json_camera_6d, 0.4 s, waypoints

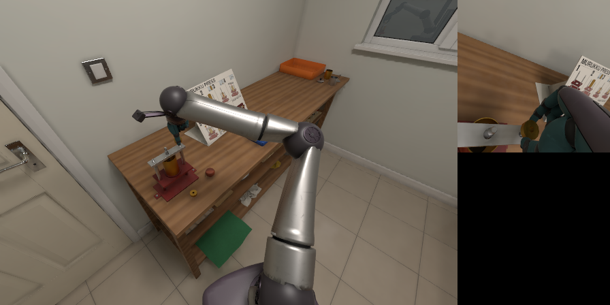R -195 -52 688, 0 73 68, -35 -64 68, 14, tips 15 26 124, 15 65 126, 7 45 62, -10 42 56, -22 42 51. Base. Camera 649, 0 -73 -68
{"arm": {"position": [-0.195, -0.052, 0.688], "rotation": [-0.936, 0.241, -0.256, -0.352, -0.641, 0.682], "gripper": 0.014, "thumb": [0.015, 0.026, 0.124], "index": [0.015, 0.065, 0.126], "middle": [0.007, 0.045, 0.062], "ring": [-0.010, 0.042, 0.056], "little": [-0.022, 0.042, 0.051]}, "base": [0.000, 0.000, 0.000]}

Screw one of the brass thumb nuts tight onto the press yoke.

{"arm": {"position": [-0.194, -0.051, 0.689], "rotation": [-0.937, 0.239, -0.256, -0.350, -0.641, 0.682], "gripper": 0.000, "thumb": [0.016, 0.041, 0.121], "index": [0.017, 0.049, 0.121], "middle": [0.007, 0.045, 0.063], "ring": [-0.011, 0.042, 0.056], "little": [-0.022, 0.042, 0.051]}, "base": [0.000, 0.000, 0.000]}
